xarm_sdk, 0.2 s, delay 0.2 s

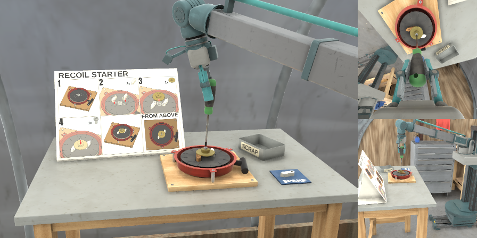R 851 468 1105, -4 -25 -97, 94 -33 5, 32. Camera -147 705 1341, 95 -14 -29, -15 -99 1
arm.set_servo_cartesian([851.3, 467.7, 1104.6, 177.3, 14.7, 69.8])
arm.set_gripper_position(285)

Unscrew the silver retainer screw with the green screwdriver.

arm.set_servo_cartesian([856.5, 471.4, 1095.7, 178.6, 17.0, 84.3])
arm.set_gripper_position(204)
